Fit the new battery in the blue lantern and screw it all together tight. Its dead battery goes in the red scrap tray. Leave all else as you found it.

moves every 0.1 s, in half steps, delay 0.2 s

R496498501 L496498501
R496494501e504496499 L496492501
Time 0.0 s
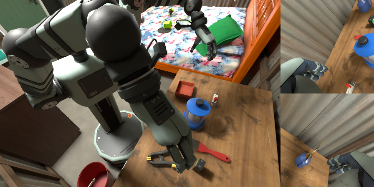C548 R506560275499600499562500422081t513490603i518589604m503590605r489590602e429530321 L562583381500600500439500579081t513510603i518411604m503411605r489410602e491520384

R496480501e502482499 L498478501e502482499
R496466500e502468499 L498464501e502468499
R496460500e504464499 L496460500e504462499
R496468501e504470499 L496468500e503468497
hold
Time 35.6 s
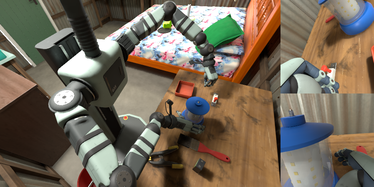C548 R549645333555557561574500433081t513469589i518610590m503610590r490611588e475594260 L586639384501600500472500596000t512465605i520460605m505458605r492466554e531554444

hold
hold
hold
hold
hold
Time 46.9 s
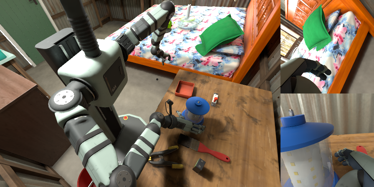C548 R549645333555557561574500433081t513469589i518610590m503610590r490611588e475594260 L541666484513598512425517436060t513497605i520425606m505424605r492466556e529554447

L483606489510498488500
L486590490507498489500
L487586488507498491500
L488588490507498491500e483602494
L486588490507498491500e485604478
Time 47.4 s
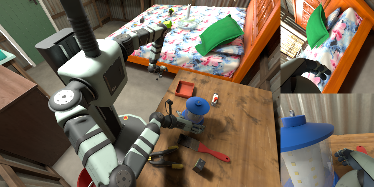C548 R549645333555557561574500433081t513469589i518610590m503610590r490611588e475594260 L537693482522595521429530437060t513497605i520425606m505424605r492466556e523586463

L486594486507498491500e479610467
L484604487507496491500e464620460
L481610488507496491500e448626451
L479608489509496490500
L481596490509496490500
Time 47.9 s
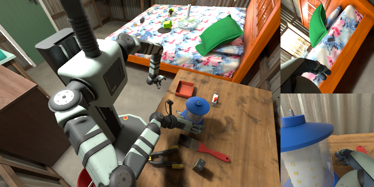C548 R549645333555557561574500433081t513469589i518610590m503610590r490611588e475594260 L533721479530591529434542438060t513497605i520425606m505424605r492466556e517616458

L486574492506498493500
L490550495504498494500
L497524497
hold
hold
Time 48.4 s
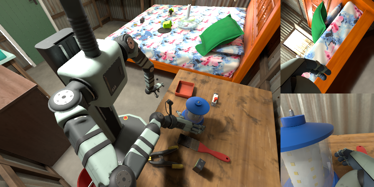C548 R549645333555557561574500433081t513469589i518610590m503610590r490611588e475594260 L529742478535587535439550439060t513497605i520425606m505424605r492466556e499641443

L500498500
hold
Le505504490
L498498501e506508476
Le503512467
L500496500e494514462
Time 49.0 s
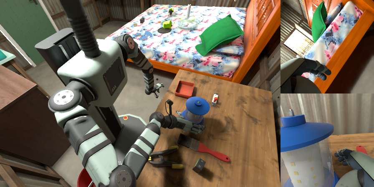C548 R549645333555557561574500433081t513469589i518610590m503610590r490611588e476594260 L530742478536587535439550439060t513497605i520425606m505424605r492466556e498643441

Le488516462
Le482520462
L498498501502498499500e474522465
Le469520469
L498496501e462518473
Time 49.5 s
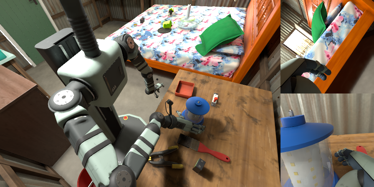C548 R549645333555557561574500433081t513469589i518610590m503610590r490611588e475594260 L530742478536587534438550439060t513497605i520425606m505424605r492466556e496647432

R495496498 L498496501501498497500e461516480
R483482483 L494490502498488490500e478510487
R468464465 L489484504494472483500e493504488
R452446445 L483476506490456472500e505500483
R441438432 L477470508487442460500e510500481
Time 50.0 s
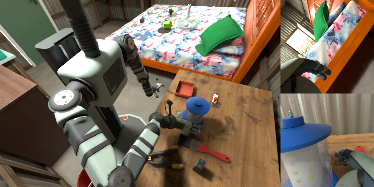C548 R548644332555557561574500433081t513469589i518610590m503610590r490611588e474593259 L529741478536586536442551436060t513497605i520425606m505424605r492466556e488651426

R434446418 L473466512485430454500e524496483
R435460409 L471462513483426453500e541488489
R434472403 L471460513482424451500e559476504
R434478401 L473460514482424451500e571466521
R436482400 L474462516482424451500e576456538
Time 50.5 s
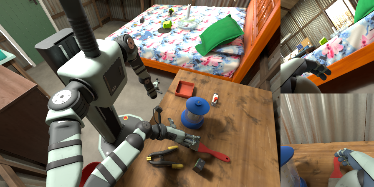C548 R534631315556557561574500433081t513469589i518610590m503610590r490611588e449584244 L524735481542579545494552415060t513497605i520425606m505424605r492466556e493650422

R440482405 L473462514483424453500e570448557
R450484422 L475464513483428455500
R462488444 L480466514484434457500
R478496470 L483474511488446466500
R491498488 L488480509491462476500
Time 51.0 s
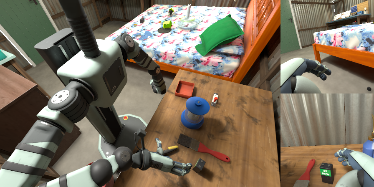C548 R517626289556556561574500433081t513469589i518610590m503610590r490611588e411582244 L517723485537568563573520435060t513497605i520425606m505424605r492466556e511638434

L495490504495480487500
R500498500
hold
hold
hold
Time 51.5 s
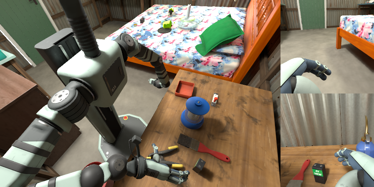C548 R515625284555556561574500433081t513469589i518610590m503610590r490611588e405583246 L514719487531566568591500459060t513497605i520425606m505424605r492466556e515629444

hold
L498500505
R498498501
hold
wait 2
B499502499
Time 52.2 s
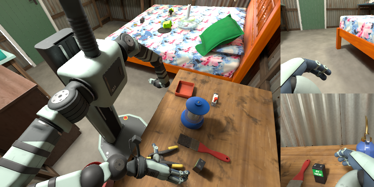C548 R515625285555556561574500433081t513469589i518610590m503610590r490611588e405583246 L514719488531567568591500459060t513497605i520425606m505424605r492466556e515629445

B496506498
R497498503 B491513495
B485520493
B480528490
B476534488
B473540485
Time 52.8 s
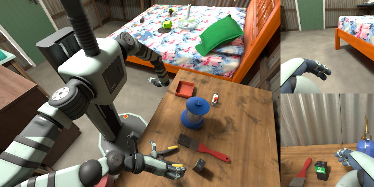C548 R512625289556556561573501432081t513469589i518610590m503610590r490611588e402583252 L514719492532566568591500458060t513497605i520425606m505424605r492466556e514629449

B469545483
B466549482
B464553481
B462556480
B460558478
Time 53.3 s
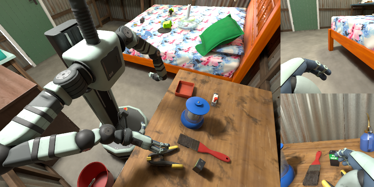C548 R502625311559556557569500428081t513469589i518610590m503610590r490611588e390583279 L515719513535566566588500453060t513497605i520425606m505424605r492466556e513629470

B459559478
B459560478
B460560478
B461558479
B462556480
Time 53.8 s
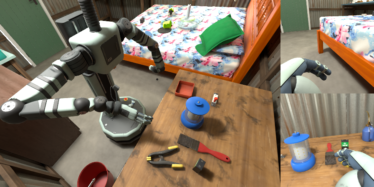C548 R489625342564556552563500423081t513469589i518610590m503610590r490611588e375583320 L518719543540567563584500446060t513497605i520425606m505424605r492466556e513629500

B464552481
B467548482
B470544484
B474539486
B478532488
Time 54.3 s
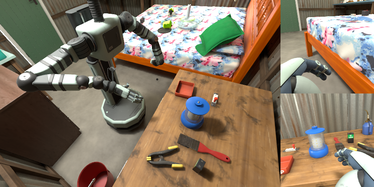C548 R480625372567557547557500418081t513469589i518610590m503610590r490611588e365583358 L524720571545567560580500440060t513497605i520425606m505424605r492466556e515629528

B482525490
R497500497500500500500 B486519493
R497500497 B491512496
hold
hold
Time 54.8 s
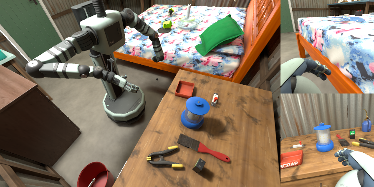C548 R475625390569557545554500416081t513469589i518610590m503610590r490611588e360583380 L528720586547567558577500437060t513497605i520425606m505424605r492466556e517629543

hold
hold
hold
hold
hold
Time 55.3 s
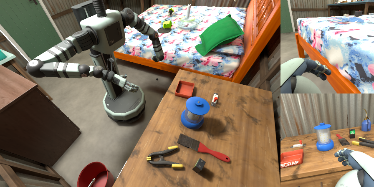C548 R475625390569557544554500416081t513469589i518610590m503610590r490611588e359583381 L528719586547566558577500437060t513497605i520425606m505424605r492466556e517629545

hold
hold
R498502501 L498502501
R499508503e502510499 L498508501e500510500
R499516503e502518499 L500516500e500518500
R498522501e500524500 L500522500e502524499
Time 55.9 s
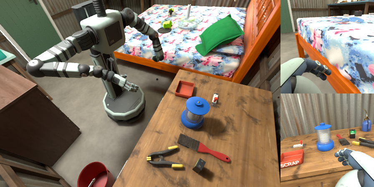C548 R475625390569557544554500416081t513469589i518610590m503610590r490611588e359583381 L528720587547567558577500437060t513497605i520425606m505424605r492466556e517630545

R498528501e500530500 L501528502e502528499
R498534501e500536500 L500536500e500536500
R498540501e502540499 L498542501e500542500
R498546501e502544499 L498546501e499546496
R499550503e504546499 L500552500e495552493
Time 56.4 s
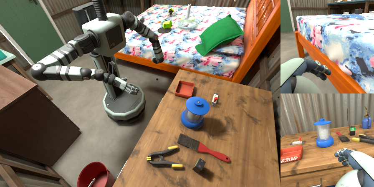C548 R475632391569557544554500416081t513469589i518610590m503610590r490611588e359590381 L528726587547567558577500437060t513497605i520425606m505424605r492466556e517636545

R500548500e504546499 L500552500e495552493
R498548501e502546499 L498548501e497548497
R498546501e502544499 L500544500e499544498
R499542503e502542499 L500542500e499544498
R499542503e502542499 L500542500e499542498
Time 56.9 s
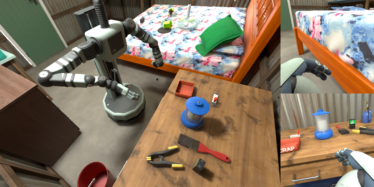C548 R475645390569557544554500416081t513469589i518610590m503610590r490611588e360602381 L528740587547567558577500437060t513497605i520425606m505424605r492466556e516650543

R501538502e502542499 L498540501e501540502
R498540501e502542499 L498540501e501542502
R498542501e502542499 L500542500e499544498
R498542501e502542499 L501542502e499542498
R500540500e502542499 L498540501e500540500
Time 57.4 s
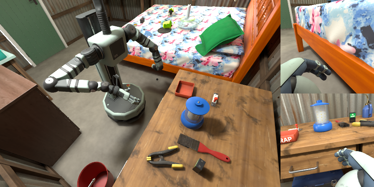C548 R475656391569557544554500416081t513469589i518610590m503610590r490611588e360613381 L528751587547567558577500437060t513497605i520425606m505424605r492466556e516661543

R498538501e502540499 L498538501e501540502
R499538503e500540500 L500538500e501540502
R499540503e500542500 L501540502e503540501
R500540500e502544499 L500544500e502544499
R498546501e502546499 L500546500e499546498
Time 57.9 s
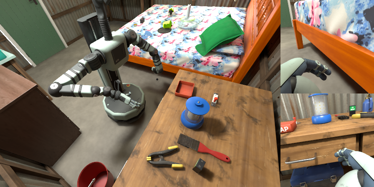C548 R475668391569557544554500416081t513469589i518610590m503610590r490611588e360624381 L528762587547567558577500437060t513497605i520425606m505424605r492466556e516672544

R498544501e500544500 L498544501e499544498
R498540501e500542500 L498542501e500542500
R498544501e502542499 L500544500e499544498
R498542501e502544499 L500542500e500544500
R500542500e502544499 L500544500e500544500
